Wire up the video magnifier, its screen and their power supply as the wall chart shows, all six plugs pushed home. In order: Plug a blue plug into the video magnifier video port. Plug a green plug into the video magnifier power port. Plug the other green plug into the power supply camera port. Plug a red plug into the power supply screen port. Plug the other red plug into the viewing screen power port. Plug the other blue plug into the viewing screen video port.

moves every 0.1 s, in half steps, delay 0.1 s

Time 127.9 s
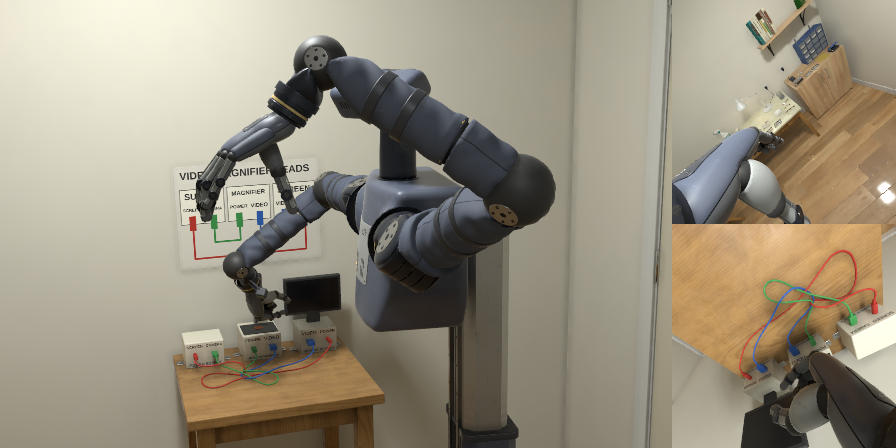C512 R456676798572527564458590509012t515528624i515566625m506543574r490540566l479539559e491592779 L467555535500600500599500513096t515512623i521394624m504394625r487393622l472396602e557549520

hold
hold
hold
hold
hold
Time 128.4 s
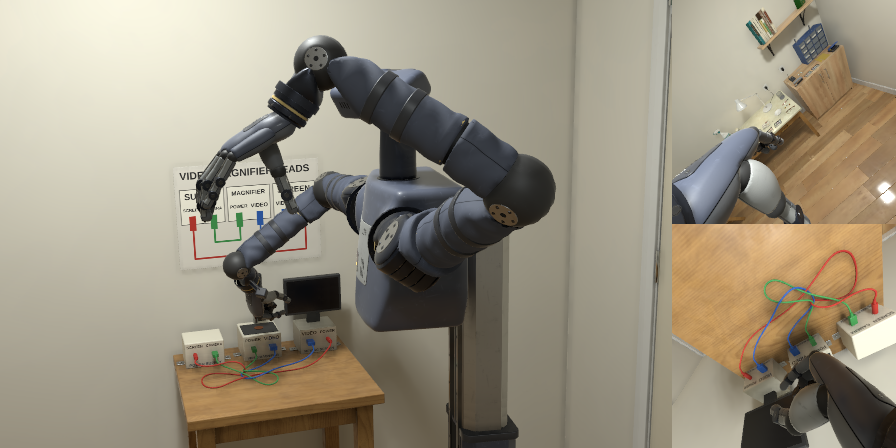C512 R456676798572527564458590509012t515528624i515566625m506543574r490540566l479539559e491592779 L467555535500600500599500513096t515512623i521394624m504394625r487393622l472396602e557549520

hold
hold
hold
hold
hold
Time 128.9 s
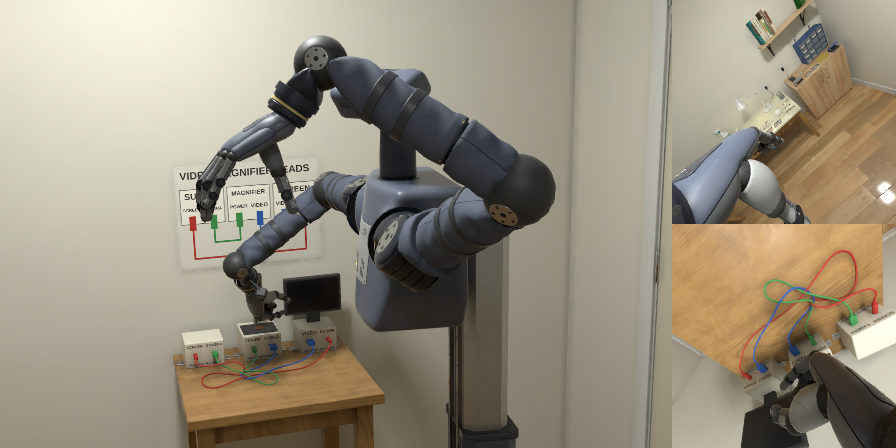C512 R456676798572527564458590509012t515528624i515566625m506543574r490540566l479539559e491592779 L467555535500600500599500513096t515512623i521394624m504394625r487393622l472396602e557549520

done
